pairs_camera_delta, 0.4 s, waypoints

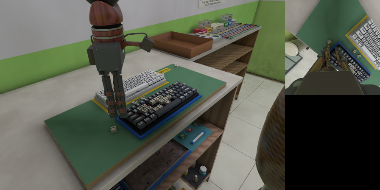R -62 32 455, 4 84 54, 1 -55 84, 22. Camera 364, -3 -84 -54

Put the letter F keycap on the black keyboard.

position x=-19 y=+33 z=+6 rotation rx=-0.8 ry=-14.9 rz=-9.2
